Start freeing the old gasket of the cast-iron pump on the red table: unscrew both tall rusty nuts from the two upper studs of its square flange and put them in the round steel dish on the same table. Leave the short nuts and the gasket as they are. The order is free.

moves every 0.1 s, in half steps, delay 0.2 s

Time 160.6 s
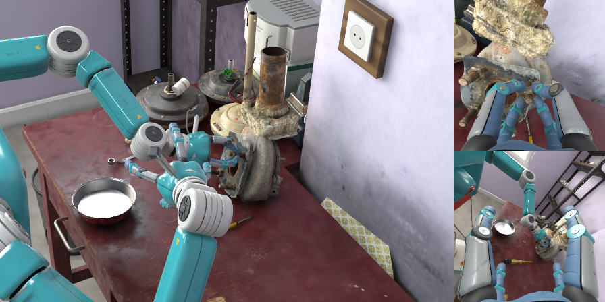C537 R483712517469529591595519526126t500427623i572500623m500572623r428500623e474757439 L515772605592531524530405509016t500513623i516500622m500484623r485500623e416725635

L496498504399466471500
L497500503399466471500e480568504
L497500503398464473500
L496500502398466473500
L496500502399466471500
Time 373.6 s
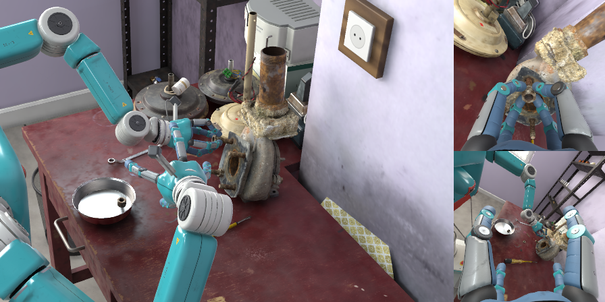C537 R483712518469529591595519526126t500427623i572500623m500572623r428500623e474757439 L504776623592531525519411542017t500515622i516500623m500485623r486500623e407721648

L497496500399468471500i483500491
L497496500401468473500e477566511
L497496500399468471500
L497496500401468473500
L497496500401468473500
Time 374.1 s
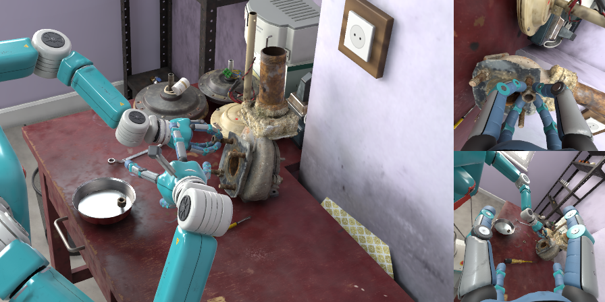C537 R483712518469529591595519526126t500427623i572500623m500572623r428500623e474757439 L505776623592531525479485597017t500515622i516500623m500485623r486500623e400740652

L497496500399466471500e479570484
L497496500399466471500
L497494500399466471500
L499494499399468471500
L499496499401468470500e484566458
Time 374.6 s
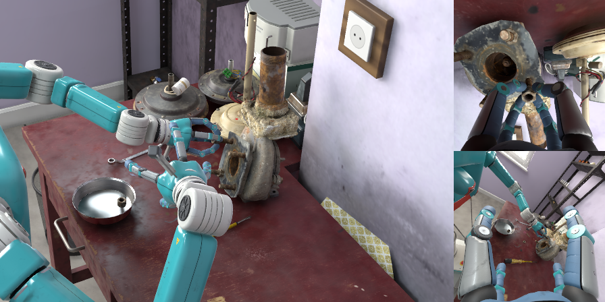C537 R483712518469529591595519526126t500427623i572500623m500572623r428500623e474757439 L504775623592531525460574554017t500515622i516500623m500485623r486500623e393760647

L499494499402466471500t500492496i485500492m501513493r514500492
L499494499401466473500
L499496499399468471500t500493497i487500494m501512495r513500494
L499496499401468470500i486500493m501512494r514500493e492550428
L499496499402466471500m501512494
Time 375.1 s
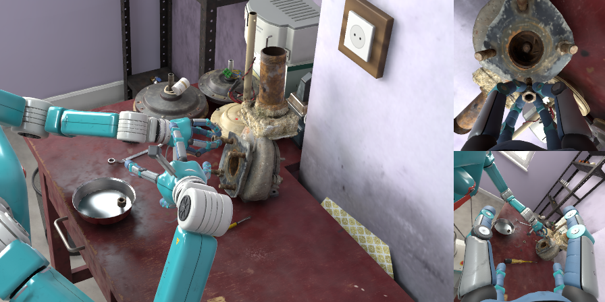C537 R483712518469529591595519526126t500427623i572500623m500572623r428500623e474757439 L504775623592531525485584448017t500516622i516500623m500485623r486500623e390778632

L499496499401466473500t500494497i488500494m501510495r511500494
L499496499401466473500t500498499i495500498m500504498r504500498
L499496499409470475500t500501500i501500500m500499500r499500500e503518422
L499496499477492493500t500502500i502500500m500498500r498500500
L499496499557518514500t500503500i503500500m500497500r497500500
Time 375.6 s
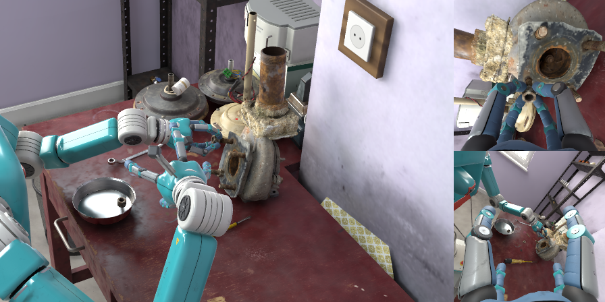C537 R483712517469529591595519526126t500427623i572500623m500572623r428500623e474757439 L504775623592531525523508403019t500517623i516500623m500484623r485500624e389787609

L499496499593532525500t500504500i504500500m500496500r496500500e496478585
L499496499599534527500t500507500i507500500m500493500r492500500
L499498501602534527500t500505500
L499498501601532529500e507452582
L499496501601532529500
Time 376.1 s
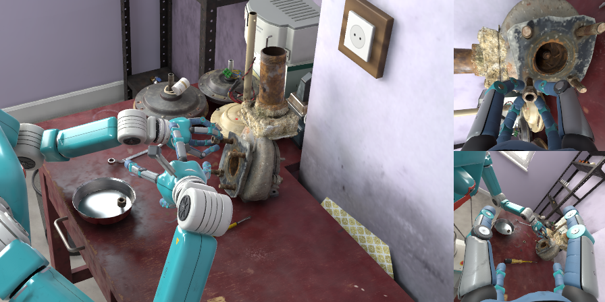C537 R483712518469529591595519526126t500427623i572500623m500572623r428500623e474757439 L504775623592530525497569427032t500523623i522500623m500478623r479500624e389780628

L499496501601534529500
L499496499601534529500e512434559
L499496499599532527500
L499496499599532527500e518428543
L499498499599534527500
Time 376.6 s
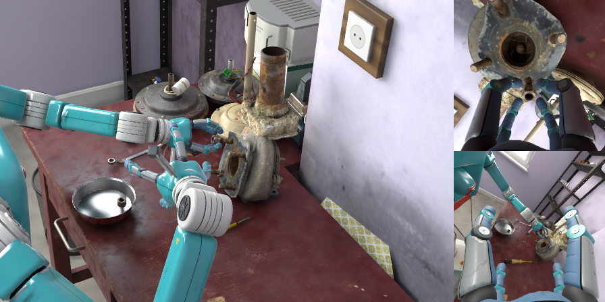C537 R483712518469529591595519526126t500427623i572500623m500572623r428500623e474757439 L504775623592530525463588530036t500524623i524500623m500475623r475500624e392764645

L500496500598532529500
L499496499598532529500e524424519
L499496499601532529500
L499496499601532529500
L499498499601532529500e525426499
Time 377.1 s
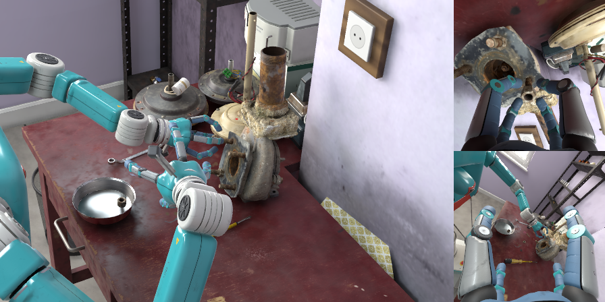C537 R483712518469529591595519526126t500427623i572500623m500572623r428500623e474757439 L504775624592531525467522592036t500524623i524500623m500475623r475500624e398743652

L500498497601534529500
L500496497599532527500
L499498499599532527500e526432480
L497498497601532529500
L498496496599532527500t500497501i496500500m500504500r504500500
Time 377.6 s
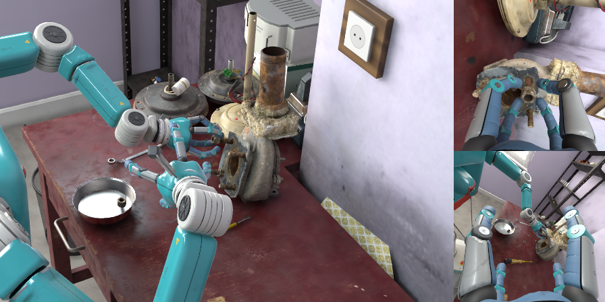C537 R483712518469529591595519526126t500427623i572500623m500572623r428500623e474757439 L504776624592530525503431572036t500524623i524500623m500475623r475500624e405724650

L500498497598532529500t500496501i495500500m500506500r506500500e526438462
L499498499595530526500t500495500i495500500r506500500
L499496499562520518500t500494500i494500500m500506500r506500500
L499496499522506506500t500494500i495500500m500506500r506500500
L497496500503500500500t500494500i494500500m500506500r506500500
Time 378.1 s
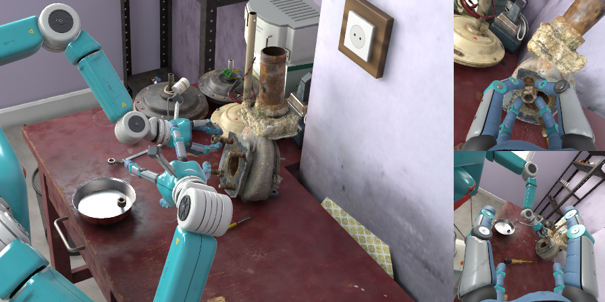C537 R483712517469529591595519526126t500427623i572500623m500572623r428500623e474757439 L504776623592530525534407486027t500520623i520500623m500480624r480500624e411709641

L499498499t500494499i499500499m500501499r502500499
Lt500497500i497500499m500503499r504500499
Lt500495498i491500496m500510496r510500496
Lt500492495i485500493m500517492r516500492
L499500499t500488493i481500490m500520489r520500489
hold
Lt500489494m500519490r518500490
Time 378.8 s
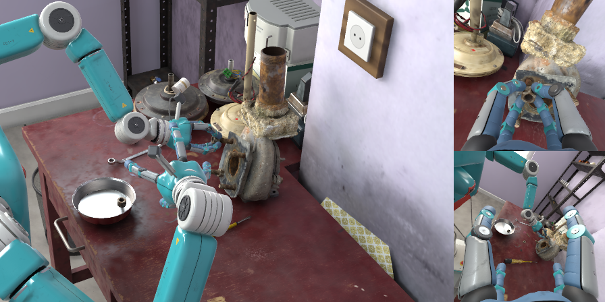C537 R483712518469529591595519526126t500427623i572500623m500572623r428500623e474757439 L504776624592530525535408482016t500513623i516500623m500484623r485500624e412709640

L499500499m500518490
hold
L499500499480494495500
L497500500441482485500e484528526
L497498500411472476500
L497500500400468474500
L497500500397468471500
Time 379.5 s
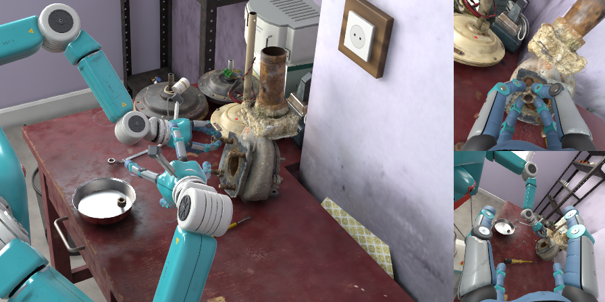C537 R483712518469529591595519526126t500427623i572500623m500572623r428500623e473757439 L504776624592531525522408532016t500513623i516500623m500484623r485500623e409715645

L497500500398468470500e475570528
L497500500398466473500
L497500500398468473500
L497500500397468471500
L497500500399466471500e475574501
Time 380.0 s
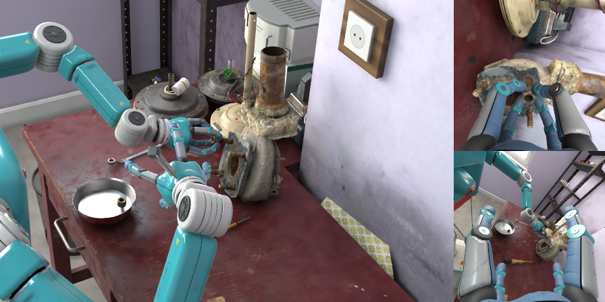C537 R483712518469529591595519526126t500427623i572500623m500572623r428500623e474757439 L504776624592531525483475595016t500513623i516500623m500484623r485500624e401734652

L497500500399466471500
L497500500399468471500i483499491r518499490
L499500499397468471500i483499491r518499490e476574481
L499500499397466471500i483499491r518499490
L499498499397466471500t500490495i483498491r518498491
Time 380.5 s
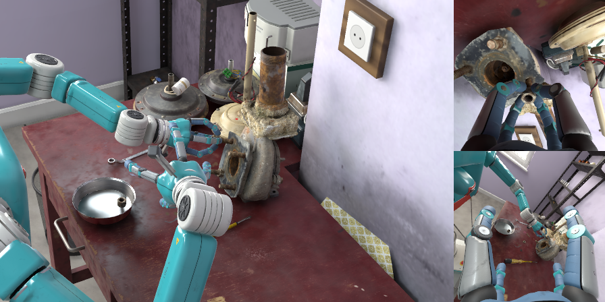C537 R483712518469529591595519526126t500427623i572500623m500572623r428500623e474757439 L504776623592531525461559571016t500512623i516500623m500484623r485500623e395754650

L499498499399466471500i483498491r518498491
L499498499401466473500i483498491r518498491e485566451
L499498499399466471500i483498491r518498491
L499498499399466471500i483498491r518498491
L499496499399466471500i482498491r518498491e492554431
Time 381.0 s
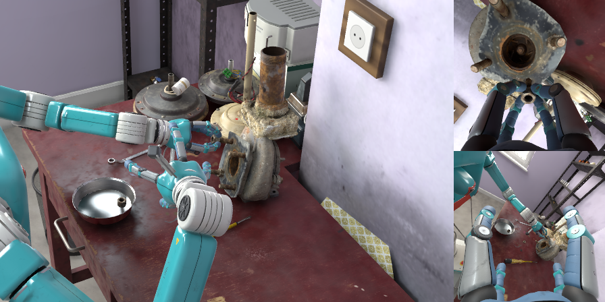C537 R483712518469529591595519526126t500427623i572500623m500572623r428500623e474757439 L504776623592531525478592467016t500512623i516500623m500484624r485500624e390773638

L499496499401468473500i483498491m501519490r518498491
L499496499401468473500i483498491m501519490r518498490
L499496499401466473500t500495497i490499495m500511495r510499495
L499496499399466471500t500499500i499500500m500501500r501500500e502522411
L500498500440480483500t500501500i501500500m500499500r499500500
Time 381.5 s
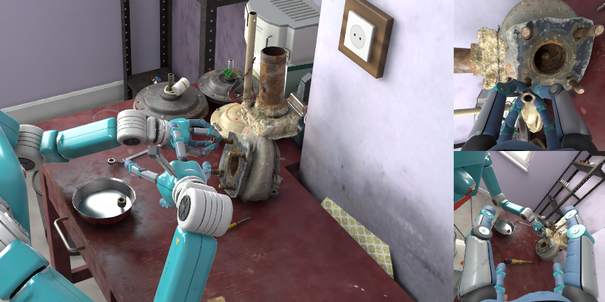C537 R483712517469529591595519526126t500427623i572500623m500572623r428500623e474757439 L504775623592531525517525405016t500513623i516500623m500483624r485500624e389786616

L499498501520506505500t500502500i502500500m500498500r498500500
L497496503580526521500t500504499i503500499m500497499r497500499
L497496503599532527500t500508499i506500499m500494499r492500499e498474592
L499496501602534527500t500510500i507500500m500494500r492500500
L500496500601534529500t500508500i505500500r494500500
